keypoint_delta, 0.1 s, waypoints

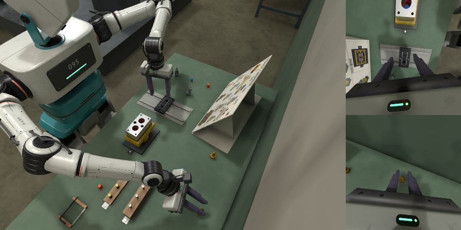R 110 810 202, 65 74 -18, -27 0 -96, 28. L -55 750 694, 6 100 -4, -95 7 30, 71. Base. Camera 882, 0 80 60, 100 -1 0

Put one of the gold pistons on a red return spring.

R500498500499502501499502501 L523567526491495532482507488 B500500500
